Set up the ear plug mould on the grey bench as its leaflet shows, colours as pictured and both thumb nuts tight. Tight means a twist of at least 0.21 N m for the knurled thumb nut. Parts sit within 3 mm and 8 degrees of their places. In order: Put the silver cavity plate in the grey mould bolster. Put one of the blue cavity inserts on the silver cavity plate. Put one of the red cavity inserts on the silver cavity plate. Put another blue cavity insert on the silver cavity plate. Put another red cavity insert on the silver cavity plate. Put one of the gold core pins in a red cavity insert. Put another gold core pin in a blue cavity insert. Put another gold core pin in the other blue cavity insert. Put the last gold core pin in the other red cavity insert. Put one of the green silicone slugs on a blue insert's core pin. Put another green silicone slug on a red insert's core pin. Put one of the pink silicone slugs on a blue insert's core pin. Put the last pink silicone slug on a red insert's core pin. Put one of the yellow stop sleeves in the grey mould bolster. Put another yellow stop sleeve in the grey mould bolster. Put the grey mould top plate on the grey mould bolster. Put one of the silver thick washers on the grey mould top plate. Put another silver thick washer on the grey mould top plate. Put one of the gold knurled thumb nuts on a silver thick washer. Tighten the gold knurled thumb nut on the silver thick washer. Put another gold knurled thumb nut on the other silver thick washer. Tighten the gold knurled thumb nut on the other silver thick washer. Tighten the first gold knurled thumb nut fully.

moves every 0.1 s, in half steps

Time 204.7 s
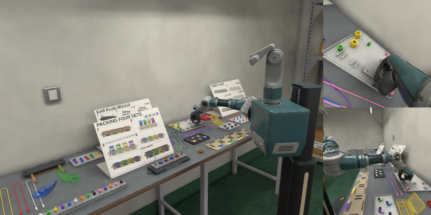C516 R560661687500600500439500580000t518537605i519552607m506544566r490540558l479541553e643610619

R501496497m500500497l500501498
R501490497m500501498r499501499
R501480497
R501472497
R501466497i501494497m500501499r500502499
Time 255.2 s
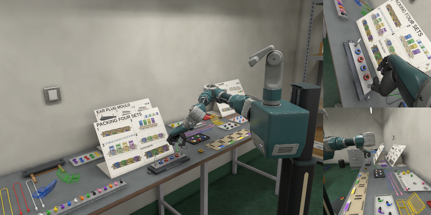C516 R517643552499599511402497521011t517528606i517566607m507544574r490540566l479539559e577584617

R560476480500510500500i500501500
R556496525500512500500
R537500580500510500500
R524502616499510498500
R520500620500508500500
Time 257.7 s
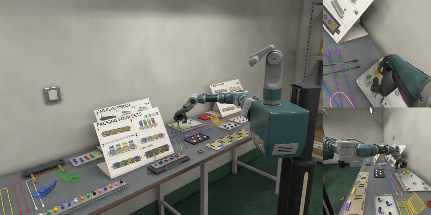C516 R530656670501600500416501554013t517527606i517567607m507544574r490540566l479539559e627597625

R500534496
R500512496
R500500496
hold
hold
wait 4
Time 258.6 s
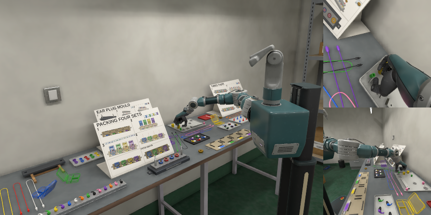C516 R530660670500600500416500554013t517527606i517567607m507544574r490540566l479539559e626596625

R501512493498500501500
R502524490
R503526492
R502520495
R501510497
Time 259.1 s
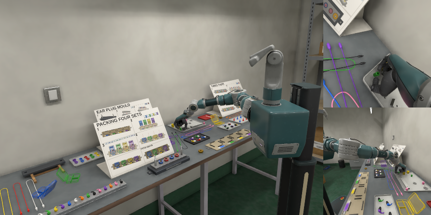C516 R530665669500600499416500554013t517527606i517567607m507544574r490540566l479539559e626596626

hold
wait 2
Rt500505500i500495500
hold
Rt501504500
Ri501495500
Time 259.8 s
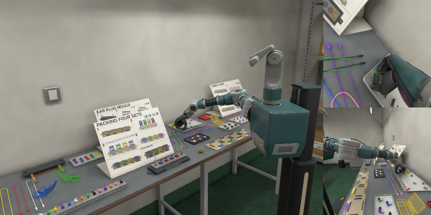C516 R530666669500600499416500554006t517531606i518563607m507544574r490540566l479539559e625596626

Rt500501500
Rt500502500i501495500
Rt500503500i500495500
Rt500499500i500499500
Rt500501498i500498498m500500499r500500499l500500499
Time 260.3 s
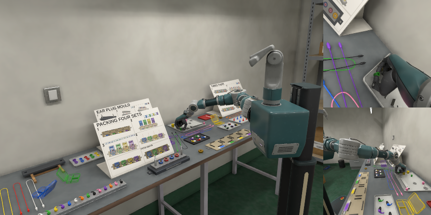C516 R530665669500600499416500554003t517533607i518558608m507544574r490540566l479539559e625596626

Rt501504497i501496497m500500497r500500497l500500497
Rt501506497i501495497l501500497
Rm500500497r500500497
R503490496t500505498i501494497m500500497r500500497l501501498
R503476496m500500497l500500498
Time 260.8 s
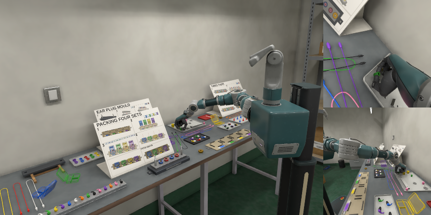C516 R530665669500600499416500554001t518534606i519558607m507544570r490540562l479539556e626596626

R501456497t500505498m500500497r500500497l500500498e508506498
R501438497m500500497r500500497l500500498e508510498
R502418495
R502400487m500500497r499501497l500501498
R500404462500502500500
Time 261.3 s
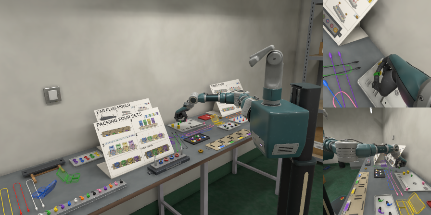C516 R530648668500600500416500554001t517534606i518558607m507544566r490540558l479540553e629598625

R498428427500506500500
R496460396m500501498r500501499l500501499e516508496
R494484384499506498500e510508497
R493496379499508498500e502504499
R493500379499508498500r500502499
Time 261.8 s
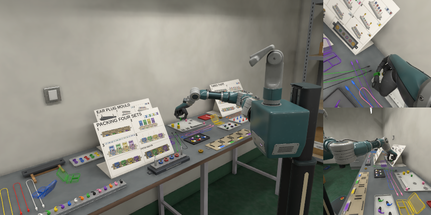C516 R529638644500600500419500559002t517534606i518558607m507545563r490542556l478541551e632599624

R493500379500506500500
R493498379500506500500
R493498378500506500500
R493498378499508498500
R493498379499508498500
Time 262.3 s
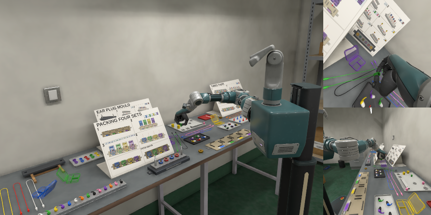C516 R527638614500600500423500564002t517534606i518558607m507545563r490543556l478541551e625595626

R493498379500506500500
R493498379498506501500
R493498379497506499500
R493498379499508498500
R493498379500508500500e383466480
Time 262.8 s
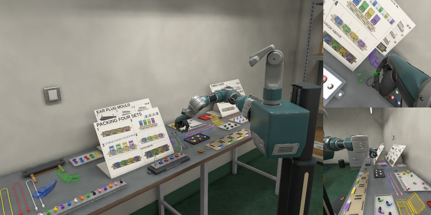C516 R526638583500600500427500568002t517534606i518558607m507545563r490543556l478541551e603590625

R493498379500506500500e379462471
R494496381500506500500e372462454
R496498380499506498500e373466442
R493498379500508500500
R493498379500508500500
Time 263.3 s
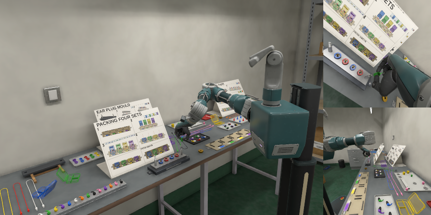C516 R524638553500600500431500573002t517534606i518558607m507545563r490543556l478541551e570580612

R494498377500506500500e385456400
R495498378499506498500e402432389
R493496379500506500500e418416373
R494498381500508500500e435422367
R492496380498508501500e446448370
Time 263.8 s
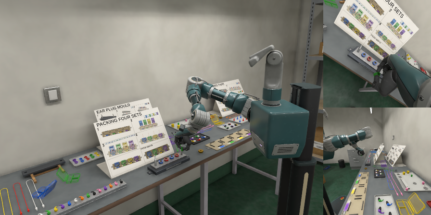C516 R522638523500600500436500577002t517534606i518558607m507545563r490543556l478541551e545564581

R479498403498506501500e459484400
R453498441500506500500e474504441
R436498497501504502500e494506489
R428498549501502502500
R431500583501500502500
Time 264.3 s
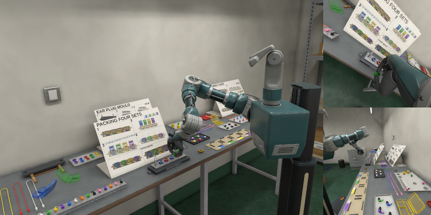C516 R510638513499600501439499580002t517534606i518558607m507545563r490543556l478541551e541562570

R431500597502500504500
R436512590504500503500
R446536573504500503500
R463554551
R482558525
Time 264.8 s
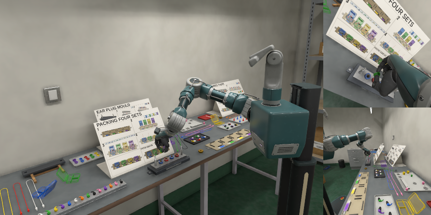C516 R495644534498600503440497580002t517534606i518558607m507545563r490543556l478541551e545568583

R495542507
R501520497
R503504496
hold
hold
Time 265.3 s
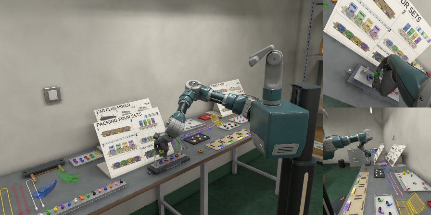C516 R494650535498600503440497580002t517534606i518558607m507545563r490543556l478541551e544572583

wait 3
R502508499
R502516499
R502522499
R502518499
R504514498
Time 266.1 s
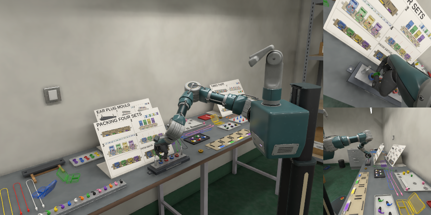C516 R494654535498600503440497580002t517534606i518558607m507545563r490543556l478541551e544574583

R503510496
hold
R501502497
hold
hold
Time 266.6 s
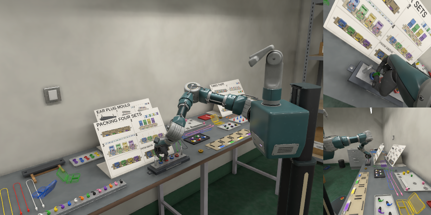C516 R494655535498600503440497580002t517534606i518558607m507545563r490543556l478541551e543575583

R502506499
R502514499
R502518499
R501514497
hold
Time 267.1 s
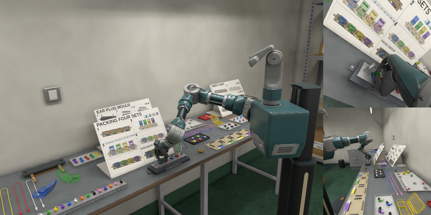C516 R494659535498600503440497580002t517534606i518558607m507545563r490543556l478541551e543577582

hold
R504500498
hold
hold
R502500499
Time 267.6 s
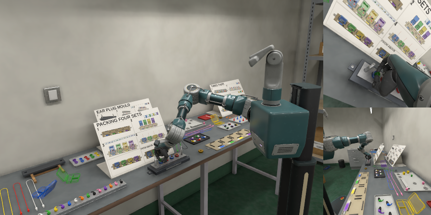C516 R494659535498600503440497580002t517534606i518558607m507545563r490543556l478541551e543577582

hold
hold
R502502499
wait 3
Rt501502499i501496498
Rt501500500i500499500
Rt500499500i500501500
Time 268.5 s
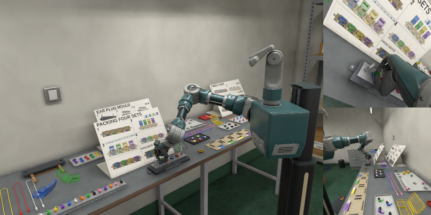C516 R494659535498600503440497580002t518534606i519558607m507545563r490543556l478541551e543577582

Rt500498500i500502500
Rt500497500i500503500
Rt500496500i500503500
Rt499492501i498508500m500499504r500498504l500500502
Rt499492502i498509501m500499506r500499503l500499503
